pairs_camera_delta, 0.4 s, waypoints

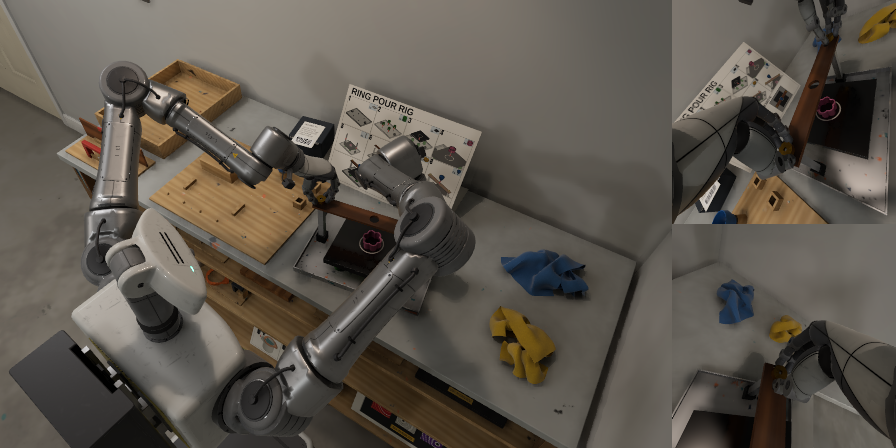R 235 23 1229, 0 63 78, 76 50 -41, 17, tips 16 34 134, 25 69 136, 6 66 135, -11 45 62. L -40 -67 1306, -1 64 77, -92 29 -26, 17, tips 16 -35 133, 26 -67 135, 6 -69 135, -10 -45 62. Base. Camera 2002, 0 -64 -77

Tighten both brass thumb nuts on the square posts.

R: position x=+1 y=+0 z=+0 rotation rx=-0.6 ry=+9.9 rz=+11.5 grip=+2 thumb thumb_x=+0 thumb_y=-1 thumb_z=-1 index index_x=+0 index_y=+1 index_z=+0 middle middle_x=+0 middle_y=+1 middle_z=+0 ring ring_x=+0 ring_y=+0 ring_z=+2 | L: position x=+0 y=-1 z=+0 rotation rx=-0.3 ry=+10.6 rz=+11.0 grip=+2 thumb thumb_x=+0 thumb_y=+1 thumb_z=+0 index index_x=+0 index_y=-1 index_z=+0 middle middle_x=+1 middle_y=-1 middle_z=+0 ring ring_x=+0 ring_y=+1 ring_z=+2
